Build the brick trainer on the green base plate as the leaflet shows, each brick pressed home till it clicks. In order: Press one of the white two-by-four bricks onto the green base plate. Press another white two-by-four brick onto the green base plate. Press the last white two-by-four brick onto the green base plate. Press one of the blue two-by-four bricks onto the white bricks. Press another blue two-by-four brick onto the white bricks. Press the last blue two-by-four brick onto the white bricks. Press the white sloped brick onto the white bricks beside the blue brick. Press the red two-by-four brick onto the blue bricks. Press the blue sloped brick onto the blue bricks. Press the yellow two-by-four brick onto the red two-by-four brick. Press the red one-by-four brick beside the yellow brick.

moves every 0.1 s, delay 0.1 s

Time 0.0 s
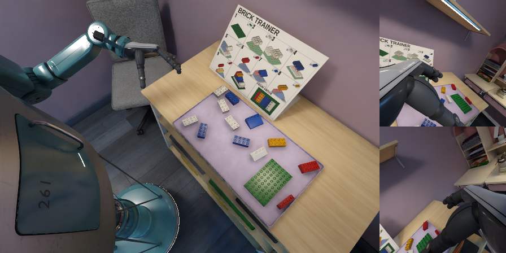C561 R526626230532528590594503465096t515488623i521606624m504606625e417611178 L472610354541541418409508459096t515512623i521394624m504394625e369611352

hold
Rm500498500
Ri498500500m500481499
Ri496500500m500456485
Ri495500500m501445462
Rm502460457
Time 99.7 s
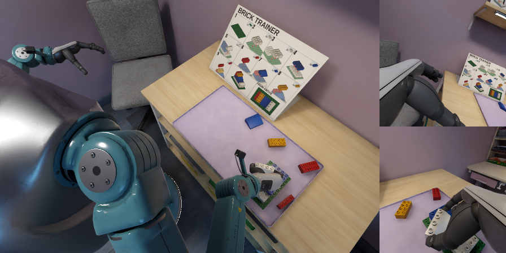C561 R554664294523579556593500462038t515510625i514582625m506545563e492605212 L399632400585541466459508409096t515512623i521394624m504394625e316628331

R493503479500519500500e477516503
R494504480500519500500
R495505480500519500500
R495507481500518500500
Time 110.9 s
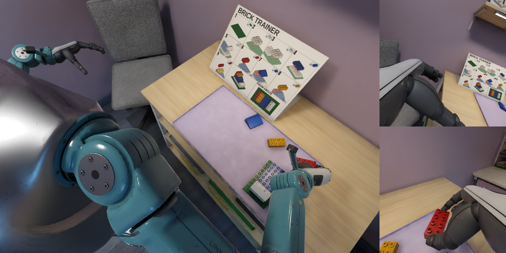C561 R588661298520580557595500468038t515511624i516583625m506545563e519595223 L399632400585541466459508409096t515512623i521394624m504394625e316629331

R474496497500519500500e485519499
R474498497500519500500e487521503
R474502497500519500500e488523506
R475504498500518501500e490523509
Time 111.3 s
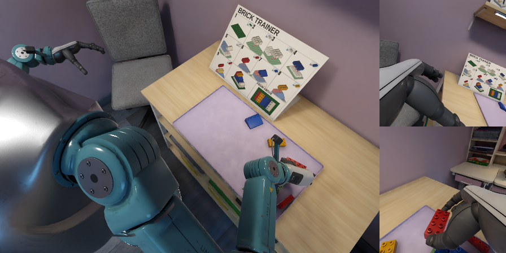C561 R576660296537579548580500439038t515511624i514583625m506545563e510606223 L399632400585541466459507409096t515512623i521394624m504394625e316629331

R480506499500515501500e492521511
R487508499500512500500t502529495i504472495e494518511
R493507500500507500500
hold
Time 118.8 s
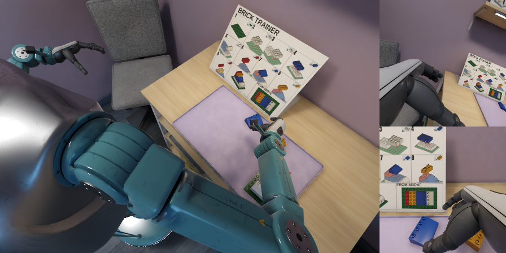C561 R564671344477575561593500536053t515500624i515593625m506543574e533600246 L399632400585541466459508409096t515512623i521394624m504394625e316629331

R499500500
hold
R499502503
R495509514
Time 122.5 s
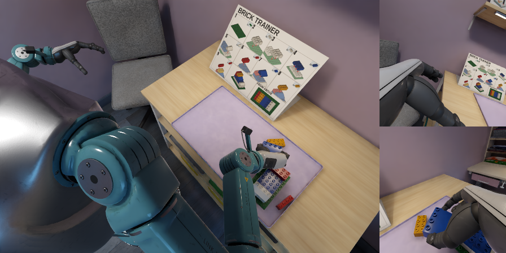C561 R561659309528575560590500457036t515514624i515586625m506544563e511605223 L399632400585541466459508409096t515512623i521394624m504394625e316628331

R499504463500519500500e476511492
R499507466500518500500e469518495
R500510474500515500500e473519500
R500511483500511500500
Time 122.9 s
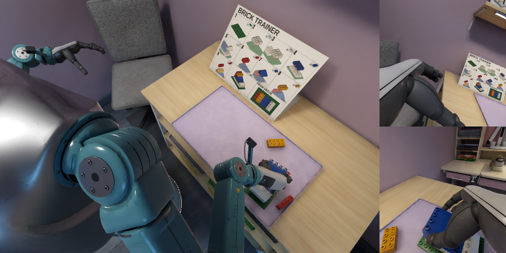C561 R562661292545575549573501432036t515514624i515586625m506544563e497612219 L399632400585541466459508409096t515512623i521394624m504394625e316629331

R500508492499506500500
hold
hold
hold
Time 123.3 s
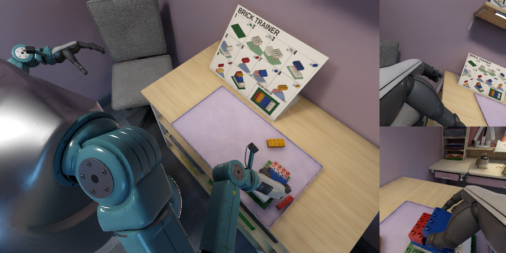C561 R562663288549575545568500426036t515514624i515586625m506544563e496614220 L399632400585541466459508409096t515512623i521394624m504394625e316629331

R498500501
R497500503499499499500
R498505503
R500511502
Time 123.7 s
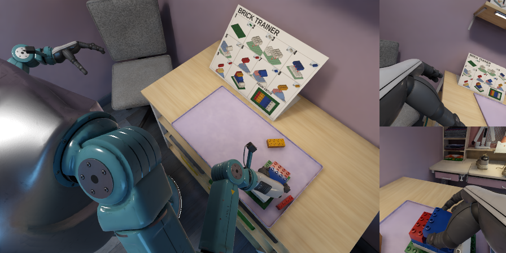C561 R561664289549575544568499427036t515514624i515586625m506544563e495615220 L399632400585541466459508409096t515512623i521394624m504394625e316629331

R501513501
R501510501
R501508501
R501505501
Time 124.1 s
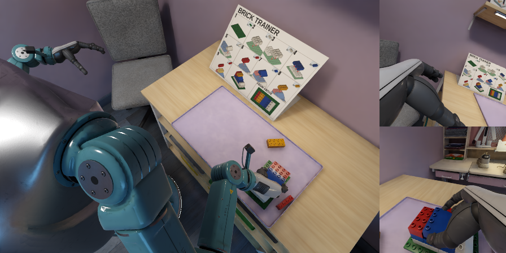C561 R562668290549575544568499427036t515514624i515586625m506544563e495617222 L399632400585541466459508409096t515512623i521394624m504394625e316629331

R501503501
R501501501
R500501501
R499501501
R498501500e501498499
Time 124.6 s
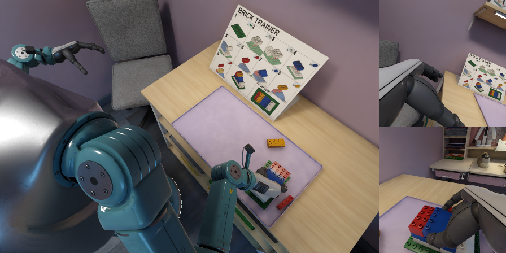C561 R562669290549575544568498427036t516514624i515586625m506544563e494618222 L399632400585541466459508409096t515512623i521394624m504394625e316629331

R498502499e501497498
R499502498
R500501498
R501501498t500532492m500501499
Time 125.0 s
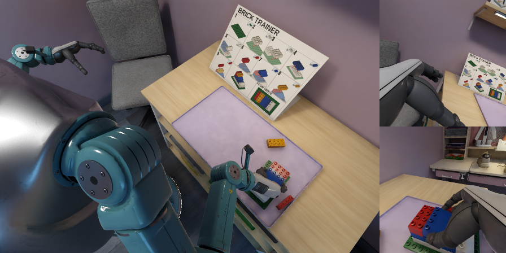C561 R562669290549575545568499427036t517514625i516585625m506544563e495617222 L399632400585541466459507409096t515512623i521394624m504394625e316628331

R502502499
R501503499
R499505500
R499509499t500531493
R498513499
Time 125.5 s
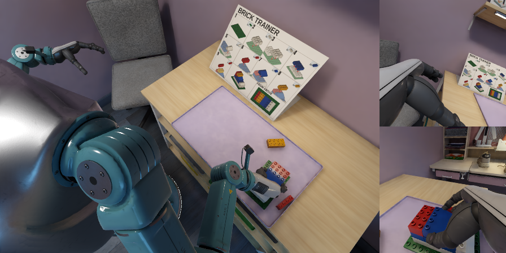C561 R562670290550574545568498427037t517514624i516585625m506545562e494617222 L398632400585541466459508409096t515512623i521394624m504394625e316628331

R498513499
R499511499t500530493
R500507500
R502502501
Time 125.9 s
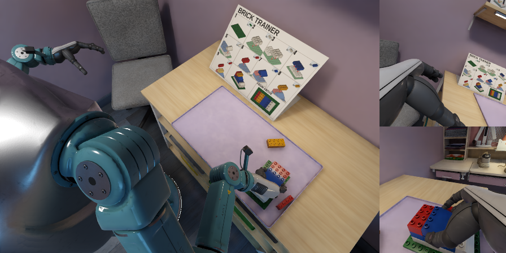C561 R561670290550574545568498427037t519514624i517586625m506545562e494618222 L398632400585541466459508409096t515512623i521394624m504394625e316628331

R502502501
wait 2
R501502500t501516498i501483499
Rt501500500i500499500
Rt500499500i500501500
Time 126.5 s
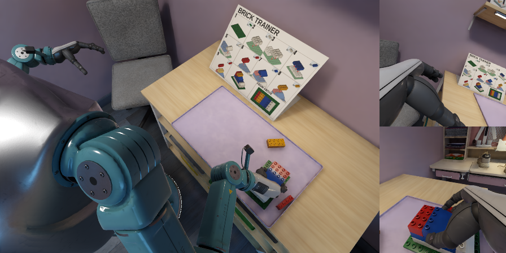C561 R562670290549575544568498427039t517512624i516586625m506545562e494617222 L399632400585541466459508409096t515512623i521394624m504394625e316628331

Rt500499500i500502500
Rt500499500i500502500
R500498500t500498500i500502500
R499490497t499493500i500503500m500499504e503493495
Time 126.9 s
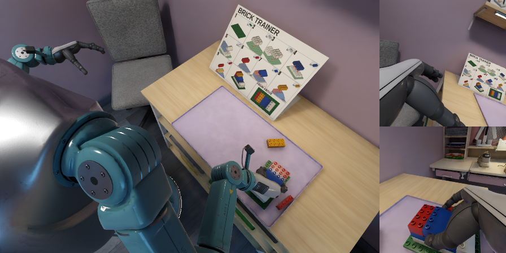C561 R562670290549575544568499427042t518510624i516589625m506545562e494617222 L399632400585541466459508409096t515512623i521394624m504394625e316628331

R499484494t498495500i499502500m500499506e503489491
R500487496t498497500i499499500m500500506
R500495499i499497500m500500506
Rm500499505
